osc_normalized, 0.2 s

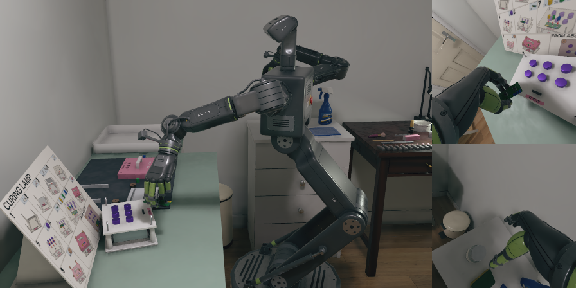R 219 -565 259, 2 -1 -100, 74 -67 2, 96, tips 15 -12 123, 21 106 124, 4 106 125, -13 107 122, -28 104 102. L 268 698 125, -1 1 -100, -2 -100 -1, 24, tips 15 -26 125, 24 -65 125, 7 -64 125, -10 -41 58, -22 -42 52. Base. Camera -276 1686 661, 32 -89 -31, -94 -33 -2

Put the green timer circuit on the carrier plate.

[0.000, 0.000, 0.000, 0.000, 0.000, 0.000, -1.00, 0.000, 0.000, 0.000, 0.000, 0.000, 0.000, 0.000, 0.000, 0.000, 0.000, 0.000, 0.000, 0.000, 0.000, 0.000, 0.110, -0.035, 0.001, 0.001, 0.004, -0.406, 0.81, 0.000, 0.000, 0.000, 0.000, 0.000, 0.000, 0.000, 0.000, 0.000, 0.000, 0.000, 0.000, 0.000, 0.000, 0.000, 0.000, 0.000, 0.000]
